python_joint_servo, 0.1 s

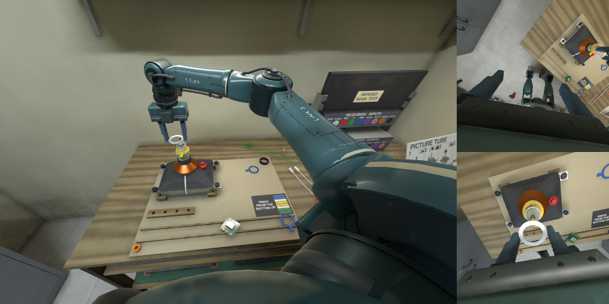R joints 100 22 -94 61 -81 94 68, 587 -154 283, 0 1 -100, -49 -87 -1, 54. L joints 146 11 -139 47 -31 108 -159, 500 181 565, 0 0 -100, 0 -100 0, 110. Torso joints 422. Base. Head -34 39. Camera 100 -49 582, 64 -44 -62, -57 -82 0
right.servo_j([1.745, 0.388, -1.646, 1.065, -1.422, 1.633, 1.185])
right.gripper.move(0.054)
left.servo_j([2.543, 0.188, -2.424, 0.824, -0.538, 1.888, -2.767])
left.gripper.move(0.110)
torso.move(0.422)
base.move(0.000, 0.000, 0.000)
head.move(-0.602, 0.674)

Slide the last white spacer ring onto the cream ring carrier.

right.servo_j([1.720, 0.367, -1.655, 0.969, -1.440, 1.615, 1.108])
right.gripper.move(0.052)
head.move(-0.601, 0.674)
